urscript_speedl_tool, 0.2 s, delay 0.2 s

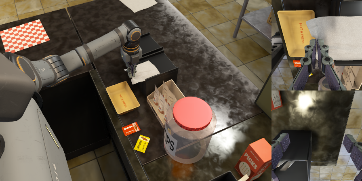R 396 762 188, 0 100 0, 40 0 -92, 106. L -51 795 768, -4 100 -1, 91 4 40, 2. Camera 937, -3 77 64, 100 4 0

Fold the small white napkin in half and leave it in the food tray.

speedl(in_tool([0.000, -0.001, 0.000, 0.00, 0.00, 0.00]), a=5) # right
rq_move(0) # right
speedl(in_tool([-0.040, -0.096, 0.060, 0.04, 0.00, 0.01]), a=5) # left
rq_move(255) # left
